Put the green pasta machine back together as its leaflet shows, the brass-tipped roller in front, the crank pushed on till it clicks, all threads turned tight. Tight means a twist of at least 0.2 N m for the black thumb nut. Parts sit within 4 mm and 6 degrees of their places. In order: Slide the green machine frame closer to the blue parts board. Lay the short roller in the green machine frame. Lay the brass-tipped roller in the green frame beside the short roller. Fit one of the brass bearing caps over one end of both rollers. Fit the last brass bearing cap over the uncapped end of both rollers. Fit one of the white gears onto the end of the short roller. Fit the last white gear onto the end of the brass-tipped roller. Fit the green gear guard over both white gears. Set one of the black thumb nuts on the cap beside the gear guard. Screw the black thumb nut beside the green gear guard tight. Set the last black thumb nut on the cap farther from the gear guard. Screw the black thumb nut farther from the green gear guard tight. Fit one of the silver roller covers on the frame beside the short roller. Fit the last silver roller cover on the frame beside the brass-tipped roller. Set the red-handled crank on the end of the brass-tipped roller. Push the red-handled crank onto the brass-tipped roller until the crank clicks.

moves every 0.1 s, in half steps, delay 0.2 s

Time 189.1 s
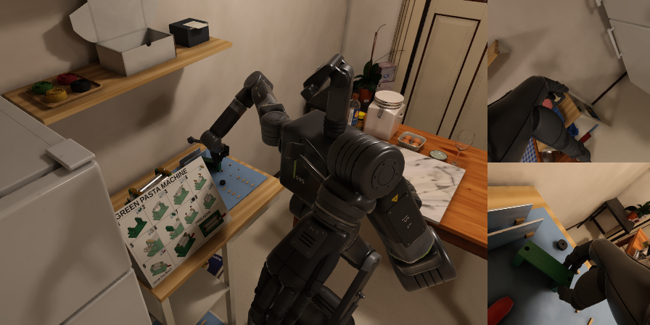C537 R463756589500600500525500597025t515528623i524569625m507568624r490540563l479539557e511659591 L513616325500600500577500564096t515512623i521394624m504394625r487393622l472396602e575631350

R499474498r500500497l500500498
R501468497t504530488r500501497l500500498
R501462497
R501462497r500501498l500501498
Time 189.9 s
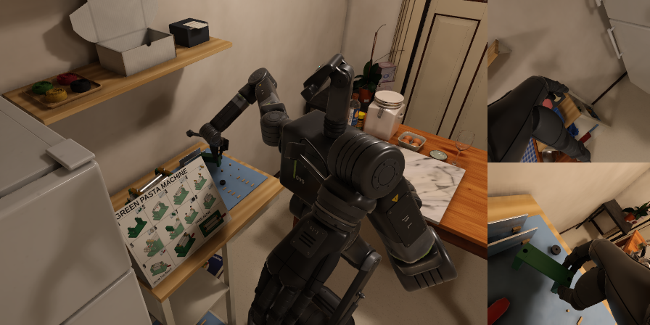C537 R463747589500600500525500597025t515527624i524568626m506567624r490541557l479540552e515656591 L513616325500600500577500564096t515512623i521394624m504394625r487393622l472396602e575631350

hold
R496486502501496502500i497482494r500502499l500501499
R489468509500488500500
R478450514500478500500
R468436513500468500500e527478499
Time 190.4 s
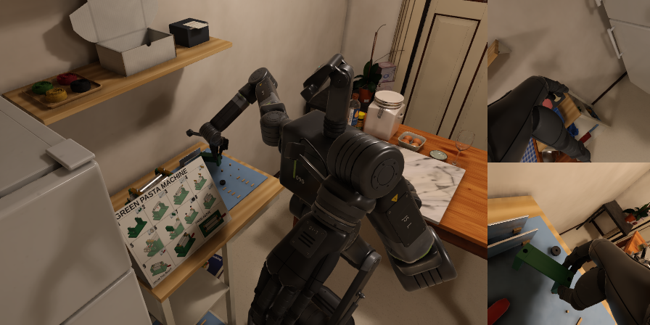C537 R462746589500600500524500597025t515527624i523568626m506567624r490543556l478542551e516656591 L513616325500600500577500564096t515512623i521394624m504394625r487393622l472396602e575631350

R461432508500462500500e527480499
R456434499500460500500
R456444490500460500500
R455448484501460502500
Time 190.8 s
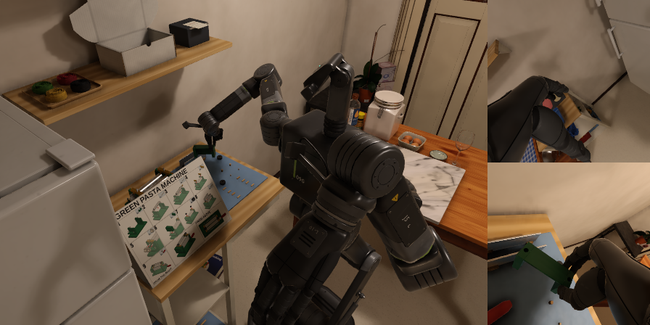C537 R456734592501600499502501600025t515527624i523568626m506567624r490543556l478542550e521651591 L513616325500600500577500564096t515512623i521394624m504394625r487393622l472396602e575631350

R453452480501460502500
R452456476500460500500
R452460472498460501500
R451462470498460501500
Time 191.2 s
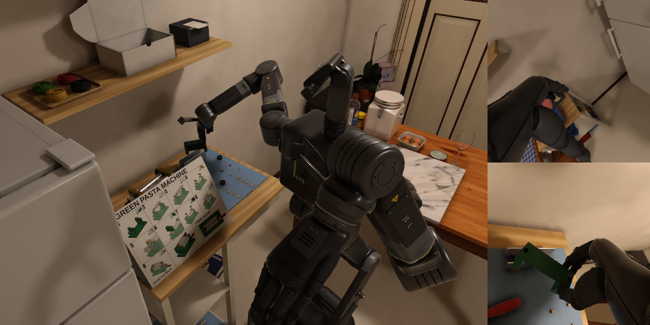C537 R447725589501600500474501597025t515527624i523568626m506567624r490543556l478542550e522648591 L513616325500600500577500564096t515512623i521394624m504394625r487393622l472396602e575631350

R452466467498462501500e494504501
R453468464498462501500
R452470463499460503500
R450472459497460504500
